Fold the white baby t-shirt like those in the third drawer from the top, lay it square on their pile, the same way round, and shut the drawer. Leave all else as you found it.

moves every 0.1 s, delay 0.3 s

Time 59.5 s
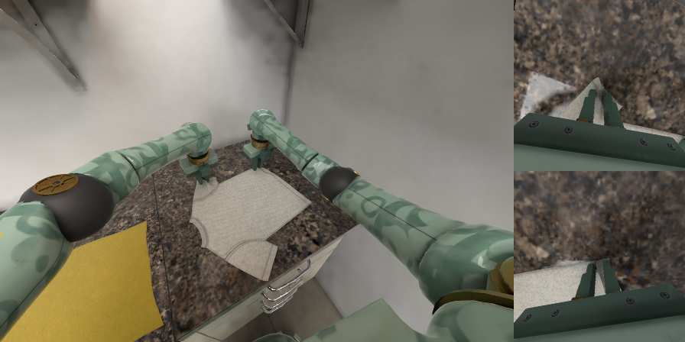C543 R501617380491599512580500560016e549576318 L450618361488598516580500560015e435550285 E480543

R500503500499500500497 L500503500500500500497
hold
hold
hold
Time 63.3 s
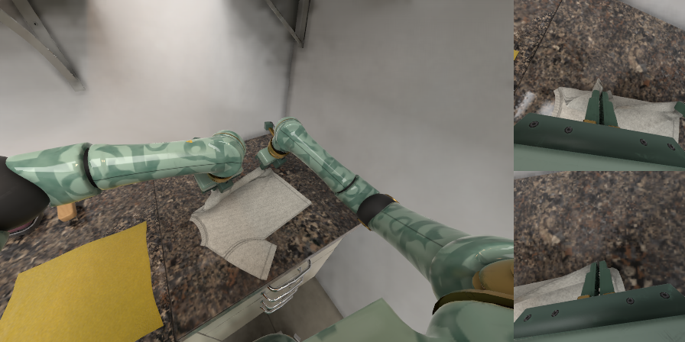C543 R507609372471588538580500560004e572589307 L468600337471588538580500560003e421539282 E480543

Le516551489
Le523550487
Le530547485
Le535542483
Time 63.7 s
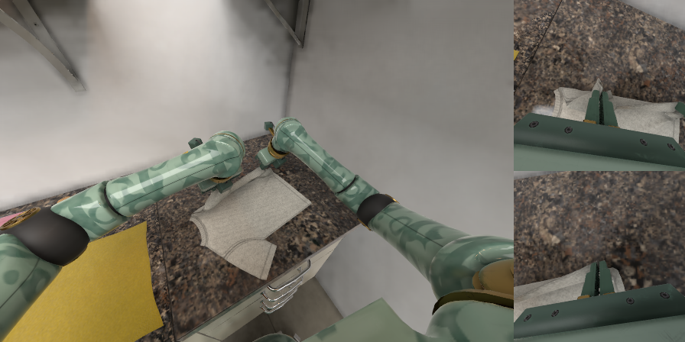C543 R507609372471588538580500560004e572589308 L468600338472588538580500560003e422561279 E480543

L500500499e539537482
Le540530483
Le539523484
L500500499e536517485
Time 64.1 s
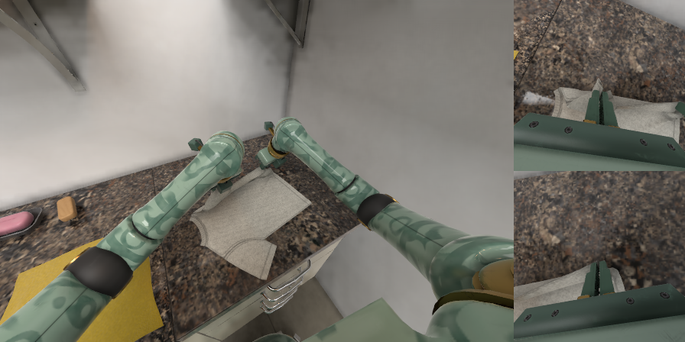C543 R507609372471588538580500560004e572589308 L468600338472588539580500560003e433581273 E480543

R502498498504500503500 L504500493503499504500e526515485
R505497496508500506500 L510500485507499506500e513516484
R508498494511500508500 L514502480510500508500
R508499494511500509500 L513506480511500508500
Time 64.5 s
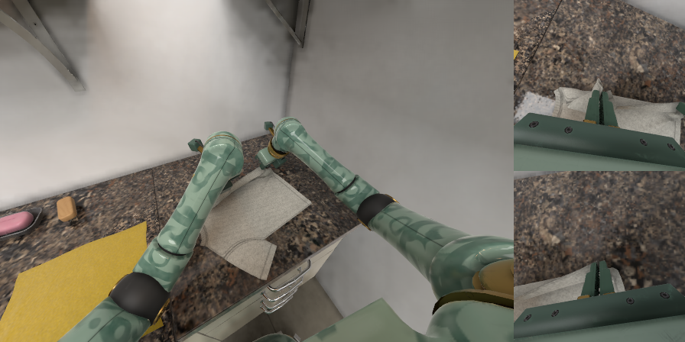C543 R507609372471588538580500560004e572589308 L468600337471587539580500560003e449591266 E480543

R507502494511500508500 L511510483510500508500
R506503495510501507500 L510512485509500507500
R505505496508501506500 L509515487507500506500
R505505497506500505500 L507515489506500505500
